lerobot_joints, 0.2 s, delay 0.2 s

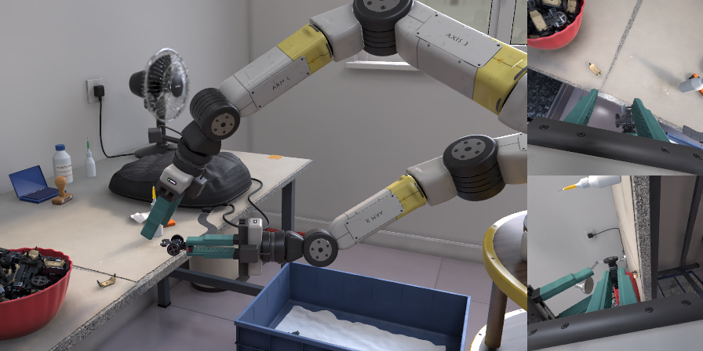R joints -34 111 55 41 120 32 74, 559 629 52, 37 93 0, 0 0 -100, 12. L joints 13 60 -62 87 80 35 133, 552 701 113, 28 40 -87, 82 -57 1, 58. Camera -427 851 507, 89 -34 -29, -36 -93 0
{"right_j1.pos": -33.8, "right_j2.pos": 111.1, "right_j3.pos": 54.5, "right_j4.pos": 40.9, "right_j5.pos": 119.8, "right_j6.pos": 31.6, "right_j7.pos": 73.6, "right_grip.pos": 11, "left_j1.pos": 12.6, "left_j2.pos": 59.6, "left_j3.pos": -61.5, "left_j4.pos": 87.1, "left_j5.pos": 79.8, "left_j6.pos": 34.6, "left_j7.pos": 133.2, "left_grip.pos": 53}

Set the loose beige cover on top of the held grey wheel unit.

{"right_j1.pos": -33.8, "right_j2.pos": 111.1, "right_j3.pos": 54.5, "right_j4.pos": 40.8, "right_j5.pos": 119.7, "right_j6.pos": 31.7, "right_j7.pos": 73.7, "right_grip.pos": 8, "left_j1.pos": 25.6, "left_j2.pos": 58.9, "left_j3.pos": -54.1, "left_j4.pos": 78.1, "left_j5.pos": 83.0, "left_j6.pos": 40.4, "left_j7.pos": 111.9, "left_grip.pos": 53}
